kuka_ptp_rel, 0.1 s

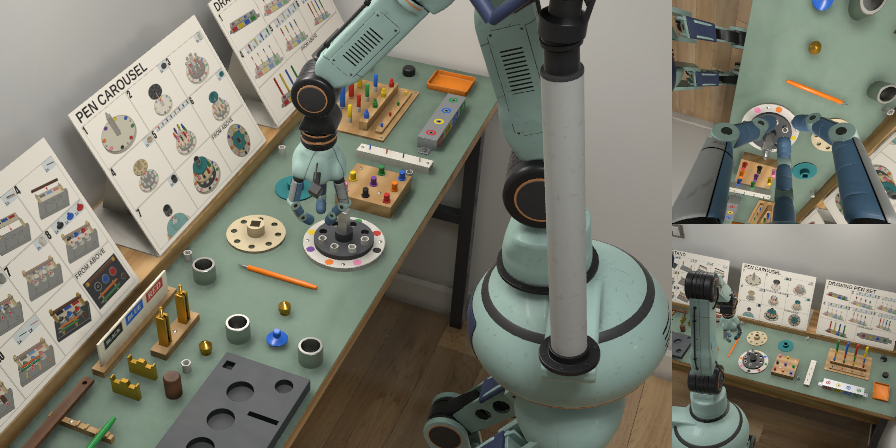R joints 0 4 128 -1 39 20, 333 -3 152, 0 -1 -100, 95 -32 0, 22, tips 0 -19 147, 17 10 146, -17 10 147. Torso joints 248. Base. Camera -34 1311 1187, 20 -77 -61, -97 -25 0

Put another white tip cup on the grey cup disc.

PTP_REL {A1 -2.98, A2 1.51, A3 -2.31, A4 -0.68, A5 0.72, A6 2.82}
